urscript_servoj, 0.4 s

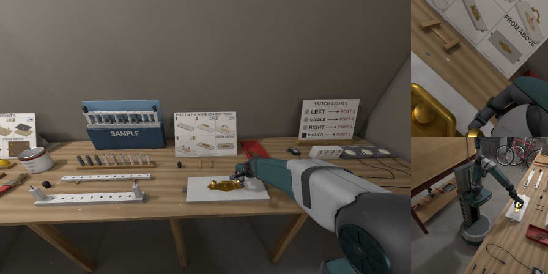R joints -13 4 122 16 0, 528 121 904, 0 0 -100, 98 22 0, 11, tips 10 27 125, 20 61 126, 7 45 69. Torso joints 476. Base. Head 12 31. Camera 28 191 1451, 84 17 -52, 20 -98 0
servoj([-0.2223, 0.0776, 2.1377, 0.2793, 0.0004])
rq_move(226)
set_thumb([0.010, 0.027, 0.125])
set_index([0.020, 0.061, 0.126])
set_middle([0.007, 0.045, 0.069])
set_torso([0.476])
set_base([0.000, 0.000, 0.0000])
set_head([0.2014, 0.5434])

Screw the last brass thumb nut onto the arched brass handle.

servoj([-0.2219, 0.0774, 2.1370, 0.2808, 0.0006])
rq_move(212)
set_thumb([0.015, 0.023, 0.125])
set_index([0.015, 0.067, 0.126])
set_middle([0.007, 0.045, 0.068])
set_base([0.000, 0.000, -0.0001])
set_head([0.2008, 0.5453])
